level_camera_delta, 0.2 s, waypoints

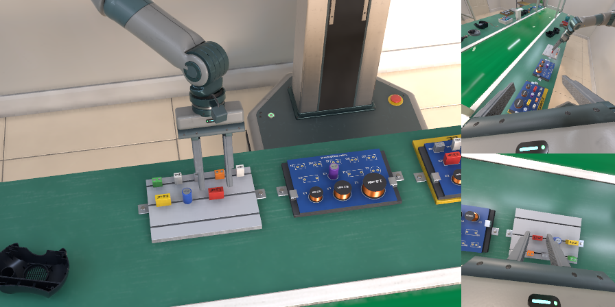R -53 1239 946, 5 94 -34, -99 0 -15, 45. L 575 994 1061, -76 58 -31, -54 -29 79, 128. Base. Camera 1306, -1 77 63, 100 2 0

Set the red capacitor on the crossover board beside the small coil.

R500509501500500500500 L500500500500500500500 B500500500
